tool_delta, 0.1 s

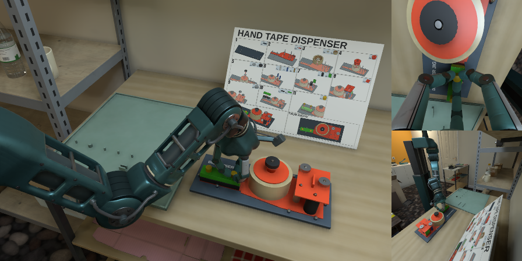R 90 558 519, 1 100 1, -65 1 -76, 8, tips 0 -12 151, 11 6 151, -11 6 151. Base. Camera 614, -1 63 78, 100 1 0

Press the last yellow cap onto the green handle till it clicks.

R500501510499500500518t500526483i467481471m534481471 B500500500
